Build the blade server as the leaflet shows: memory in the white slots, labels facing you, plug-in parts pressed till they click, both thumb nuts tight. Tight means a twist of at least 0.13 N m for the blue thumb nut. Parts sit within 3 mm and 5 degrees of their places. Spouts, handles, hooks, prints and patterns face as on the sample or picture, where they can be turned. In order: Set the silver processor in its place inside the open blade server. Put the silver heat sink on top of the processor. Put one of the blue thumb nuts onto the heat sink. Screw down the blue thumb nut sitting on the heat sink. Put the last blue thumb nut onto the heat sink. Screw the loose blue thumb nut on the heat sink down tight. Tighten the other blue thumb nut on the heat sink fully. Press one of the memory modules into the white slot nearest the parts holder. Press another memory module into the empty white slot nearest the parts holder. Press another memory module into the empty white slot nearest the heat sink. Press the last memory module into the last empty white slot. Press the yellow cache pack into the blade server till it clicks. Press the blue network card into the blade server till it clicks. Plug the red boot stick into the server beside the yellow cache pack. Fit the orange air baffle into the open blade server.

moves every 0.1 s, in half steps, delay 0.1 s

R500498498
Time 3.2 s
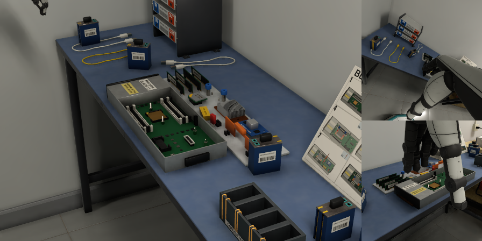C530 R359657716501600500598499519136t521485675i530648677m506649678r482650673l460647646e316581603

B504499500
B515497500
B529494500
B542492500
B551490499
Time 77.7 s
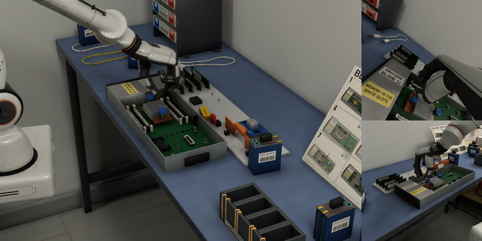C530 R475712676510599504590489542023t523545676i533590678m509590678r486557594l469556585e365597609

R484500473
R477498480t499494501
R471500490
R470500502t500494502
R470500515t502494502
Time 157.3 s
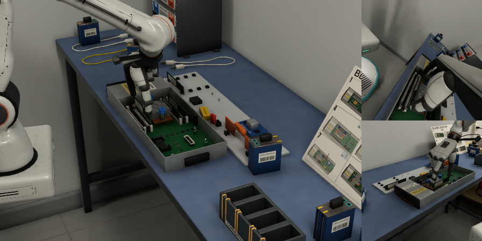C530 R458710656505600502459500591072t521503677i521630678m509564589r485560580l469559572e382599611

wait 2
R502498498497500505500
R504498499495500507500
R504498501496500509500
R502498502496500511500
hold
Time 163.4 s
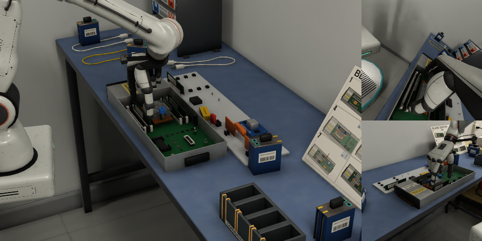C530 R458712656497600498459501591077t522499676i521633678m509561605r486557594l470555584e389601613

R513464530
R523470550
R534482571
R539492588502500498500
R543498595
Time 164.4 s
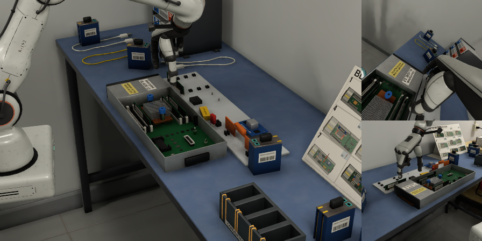C530 R478705699498600497458502591077t522499676i521633678m509561605r486557594l470555585e409612629

R532506573
R525510552
R516512529
R506510511
R500504502
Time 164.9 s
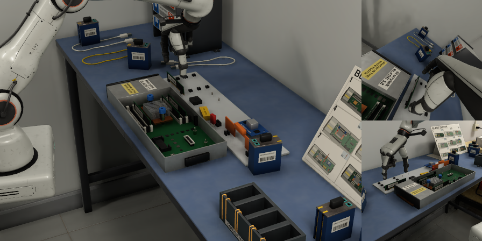C530 R484708712499600499458501591077t522499676i521633678m509561605r486557594l470555585e416619636

hold
hold
hold
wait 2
R499498496
hold
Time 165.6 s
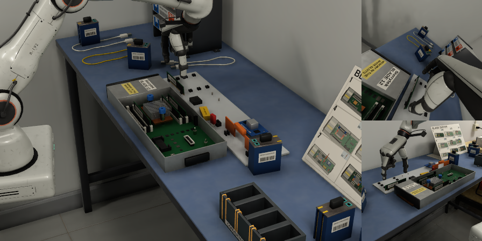C530 R484708712500600500458500591077t522499676i521633678m509561605r486557594l470555585e415618636

R499498496
hold
hold
R497502497501500496500
R495506497503500493500
R493514497503500493500
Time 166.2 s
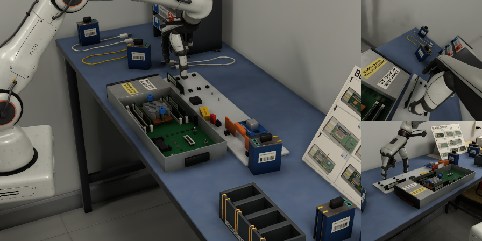C530 R484709712501600500458501591077t522499676i521633678m509561605r486557594l470555585e414617636

R495520497503500493500
R495522497503500495500
R495520497
R497514497502498498500
R500506498
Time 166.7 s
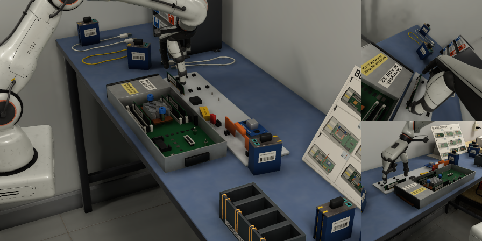C530 R484714712505600502458500591077t522499676i521633678m509561605r486557594l470555585e413617635

hold
hold
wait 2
R497500497
R497502497
R500504498
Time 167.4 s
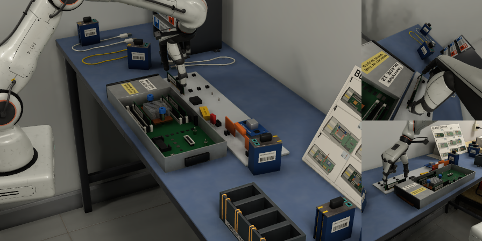C530 R484715712506600502457500591077t522499676i521633678m509561605r486557594l470555585e413617635

R500504498
R500502498
R498502498
hold
Rt500501501
hold
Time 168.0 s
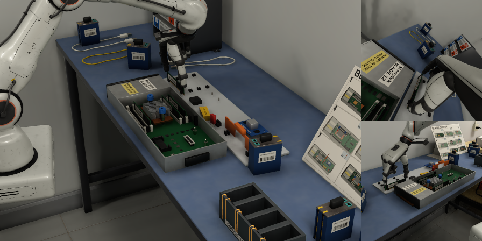C530 R484716712506600502457500591077t522499676i521633678m509561605r486557594l470555585e414617635

Rt500504500i500497500
Ri500493501
Rt500504500
Rt500506500i500495500
Rt500508501i500493501m500500499r500500499l500500499
Rt501516501i501486501m500500496r500500496l500500497
Rt501523501i501478501m500500495l501501496
Rm500500495r500500496l501501496
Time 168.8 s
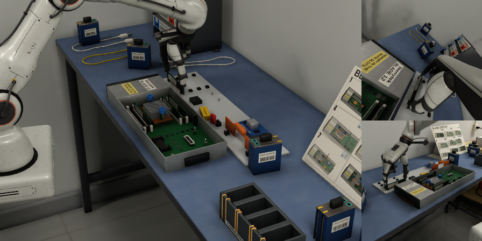C530 R484716712506600502457500591072t521503677i521630678m509561601r486557590l470556582e414617635

Rm500500495r500500496l501501496
Rm500500496r500501496
Rm500500496r500501496l501501497
Rm500500496r500501496l500501497
R499496496m500500496r500501496l500501497
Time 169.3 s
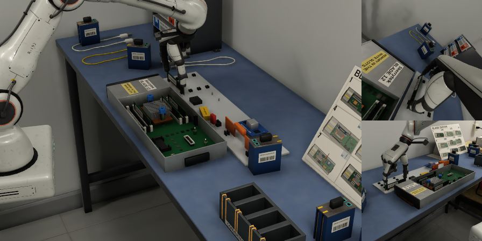C530 R484716712506600502457501590072t521503677i521630678m509562594r486558584l470558576e414617635

R499488496m500501496r500501496l500501497
R499472496
R497456497m500502498r499502498l500501498
R494448491
R490448484
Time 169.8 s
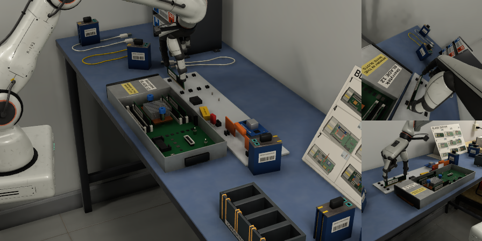C530 R484710712506600502458500591072t521503677i521630678m509563590r486560580l469559573e412616635

R483454467
R473464449
R462476428
R455486414
R451492406
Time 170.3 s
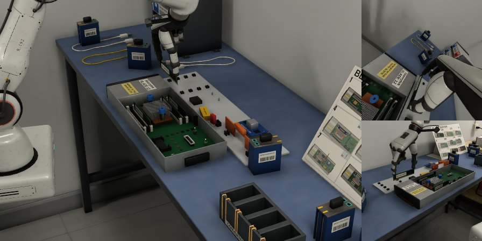C530 R476700697507600503458500591073t521503677i521630678m509564590r486560580l469559572e400606625

R451494404
R449494405
R449492407497500503500
R449492405
R451494406
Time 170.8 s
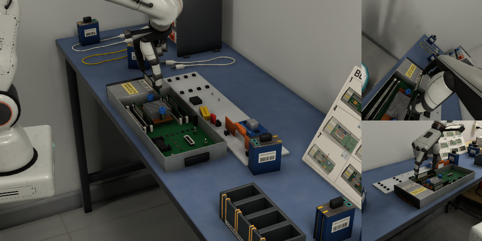C530 R462698671507600503458500591073t521503677i521630678m509564590r486560580l469559572e383600614

R455500414
R462510426
R472524447
R483534467
R490540484
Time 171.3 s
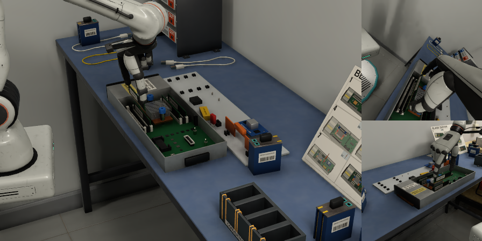C530 R453703655506600503458500591073t521503677i521630678m509564590r486560580l469559572e375598610

R496540493
R500530498498500500500
R500518500
R498508498
R498502498
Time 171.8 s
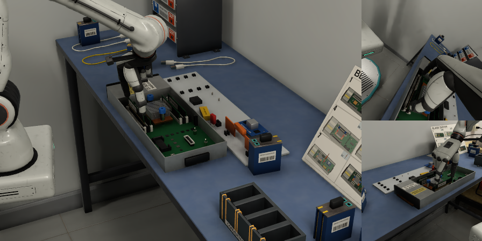C530 R453710654506600502458501591073t521503677i521630678m509564590r486560580l469559572e378598610

hold
hold
hold
hold
hold
R500500500
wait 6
R500500500497500507500
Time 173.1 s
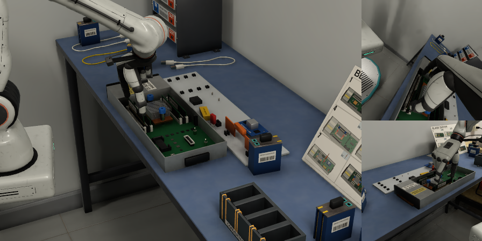C530 R453710654506600502458501591073t521503677i521630678m509564590r486560580l469559572e378598611

R502500502494500511500
R504502501496500509500
R500504500
R498506498
R498508498500500500500
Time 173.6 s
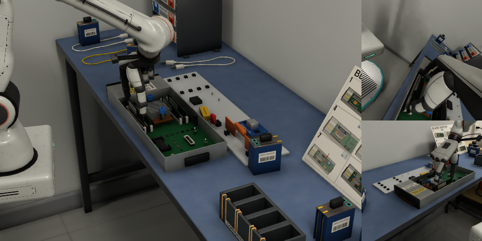C530 R453711654500600499458501591073t521503677i521630678m509564590r486560580l469559572e382599611

R500508498
hold
R500502498
hold
hold
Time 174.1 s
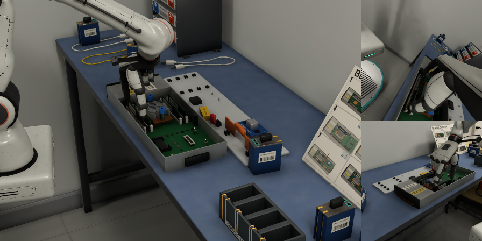C530 R453712654500600499458501591073t521503677i521630678m509564590r486560580l469559572e383599612

R500502498
R500506498
R498510498
R498514498
R498518498
R498520498
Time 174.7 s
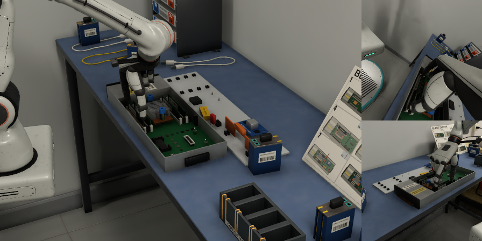C530 R453714654500600499458501591073t521503677i521630678m509564590r486560580l469559572e384599612

R498522498
R498524498
R498524498
R498520498
hold
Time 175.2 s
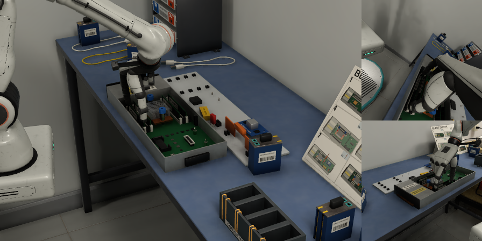C530 R454716654500600499458501591073t521502677i521629678m509564590r486560580l469559572e385600612

hold
R498518498
R498514498
R498508498
R498502498
R498500498
R498496498
hold
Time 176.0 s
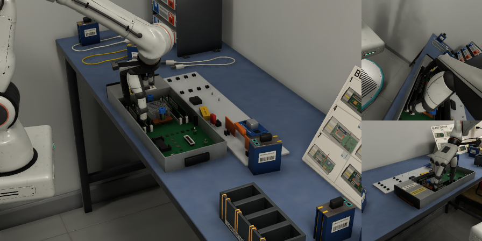C530 R453715654500600499457501591073t521503677i521629678m509564590r486560580l469559572e384600612

hold
Rt501521500r500501499
R500494498t501515501i501485501m500499503r500500502l501499502
Rt501504501i501497501m500499508r500497509l501499505
Rt501496500i501504500m500498514r500498507l502496508
Rt500495500i500506500m500498511r500498510l501497509
Ri500506499m500500507r500499507
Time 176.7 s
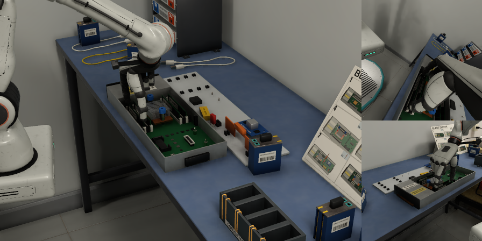C530 R454715654500600499458501591073t521502677i522631679m509561601r486558588l470556579e384600612

Rt500501499i500499499l500500504
R498494500t500509500i500491500
R498484500t500511500i500487500
R502472500t500512500i500487500
R510466498500502500500t500510500i500488500
